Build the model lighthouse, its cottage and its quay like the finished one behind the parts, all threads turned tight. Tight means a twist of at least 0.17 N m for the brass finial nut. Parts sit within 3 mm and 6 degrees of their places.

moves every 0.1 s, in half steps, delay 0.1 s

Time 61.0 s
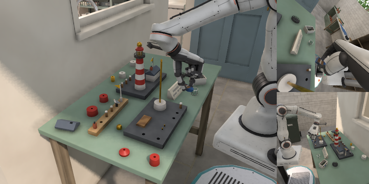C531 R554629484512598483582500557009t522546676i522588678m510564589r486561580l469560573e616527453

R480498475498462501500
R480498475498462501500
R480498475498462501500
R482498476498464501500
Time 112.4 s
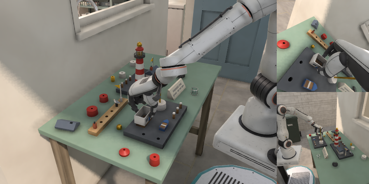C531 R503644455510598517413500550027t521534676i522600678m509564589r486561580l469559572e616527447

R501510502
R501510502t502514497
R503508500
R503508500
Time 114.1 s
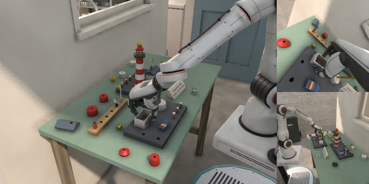C531 R504648455510598517414500550037t521526676i521607678m509562595r486559583l469557576e614528447

R503496500m499500507r500499506l500500503
R503482500r500501505l501500502
R501470502m500500503r500500503l500500502
R501464502r500500503l501500502
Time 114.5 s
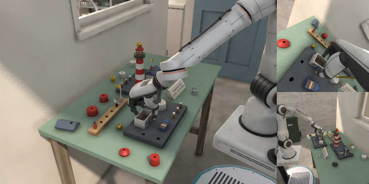C531 R504645454510598517414500550038t522525676i521608678m508562604r486557591l469556581e615528447

R501468502l500500503
R500480500
R500492500r500500501
hold
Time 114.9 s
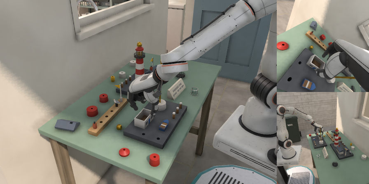C531 R503640454510598517414500550038t522525676i521608678m509561605r486557593l469556584e618527448

Rl501499501
R498496501t500496500i500503500
R481486503497500503500t500491500i500509500
R461476505496500501500t500486500i500514500
R439478503493496498500t500483500i500517500
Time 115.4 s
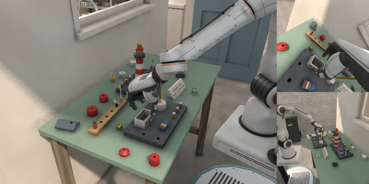C531 R502639454509598516414500550044t522521676i521612678m509561605r486557594l470555585e617527448

R423486504490494495500t500485500i500514500
R415494506488490492500
R412498506486488493500
R412500506486486496500
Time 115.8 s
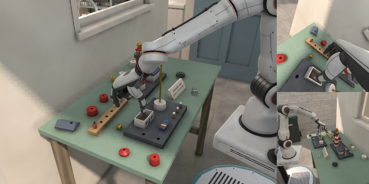C531 R486636455513599510411507546071t522503676i521630678m509561605r486557594l470555585e604530447

R409502506486484499500
R409504506487482503500
R406506505488484505500
R405504504494490508500
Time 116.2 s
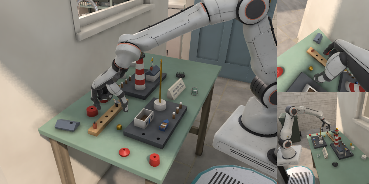C531 R466637455516599502407514534073t521502676i521631678m509561605r486557594l470555585e587537449

R402506504496494511500
R405508501498498513500
R406512503499500514500
R411514501500502516500
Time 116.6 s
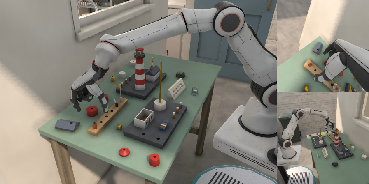C531 R445639456512599500405511528073t521502676i521631678m509561605r486557594l470555585e571548450

R416514502500502516500
R421518501499500514500
R429526501499500511500
R452532503501500510500
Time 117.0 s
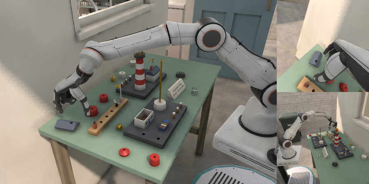C531 R426642456504600499404504528073t521502676i521631678m509561605r486557594l470555585e559561451

R476530500
R492514499
hold
hold
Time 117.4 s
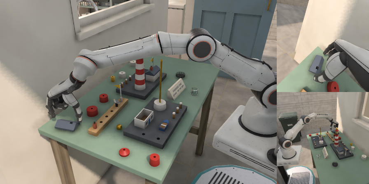C531 R418649456500600500404501528073t521502676i521631678m509561605r486557594l470555585e554569451

hold
hold
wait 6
R504508499
R506520498
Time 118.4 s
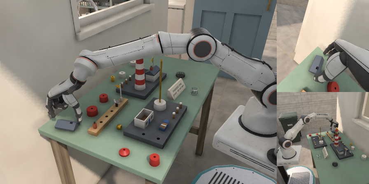C531 R418648456500600500404500528073t521502676i521631678m509561605r486557594l470555585e554568451

R505530496
R502528499
R503522500
R503510500
